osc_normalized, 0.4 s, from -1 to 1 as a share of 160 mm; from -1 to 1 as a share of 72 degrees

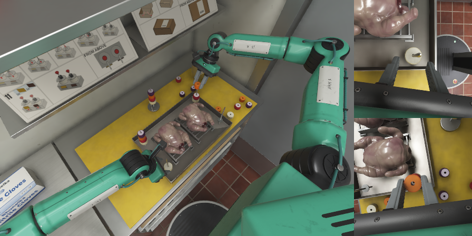R 574 -411 185, 1 43 -90, 100 -2 0, 29. L 410 -36 116, -7 -42 -90, -98 17 0, 49. Base. Camera 212 73 856, 38 -36 -86, -69 -72 0

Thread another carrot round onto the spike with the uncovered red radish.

[0.005, -0.005, -0.292, 0.000, 0.000, 0.000, 0.53, 0.000, 0.000, 0.000, 0.000, 0.000, 0.000, 0.10, 0.000, 0.000, 0.000]
